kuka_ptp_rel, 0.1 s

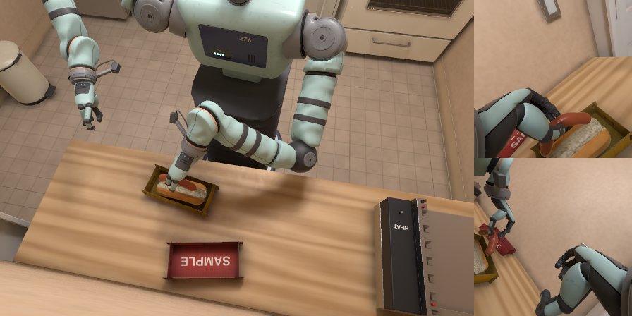R joints 28 128 -42 144 -38 -27 160, 419 -285 1052, 52 24 -82, 75 34 57, 29, tips 13 11 90, 13 68 91, 5 37 62. L joints 60 16 -42 112 62 -120 111, 477 -62 978, 6 -30 -95, -99 8 -9, 13, tips 13 -26 104, 18 -51 105, 4 -52 105. Torso joints 231. Camera 704 181 1703, -41 -12 -90, -27 96 -1

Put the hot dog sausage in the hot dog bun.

R: GRIP(28.6)
L: PTP_REL {A1 -0.76, A2 -0.04, A3 -0.71, A4 -0.04, A5 -1.30, A6 0.60, A7 0.17}
L: GRIP(11.3)
